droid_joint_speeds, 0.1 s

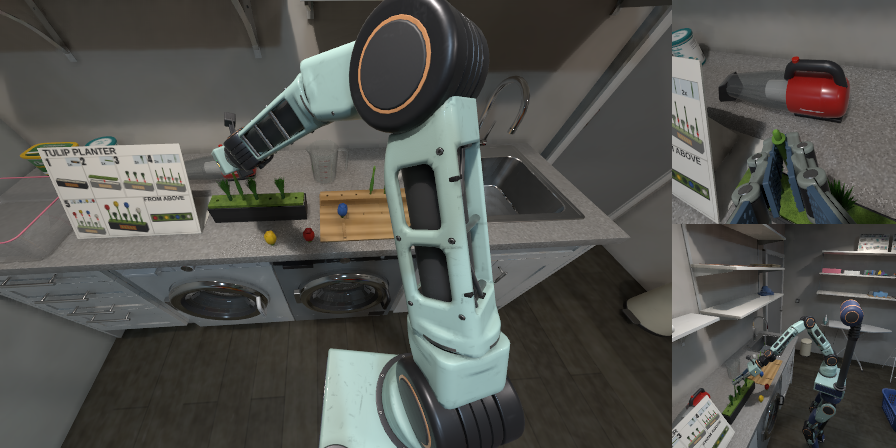R joints -20 33 33 100 64 -14 104, 551 511 242, 59 58 -56, 70 -71 0, 7. Torso joints 429. Base. Camera -3 141 651, 64 6 -77, 9 -100 0

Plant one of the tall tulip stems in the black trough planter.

[0.16, 0.19, 0.23, 0.07, -0.44, -0.20, 0.29, 1.00, 0.000, 0.000, 0.000, 0.00]
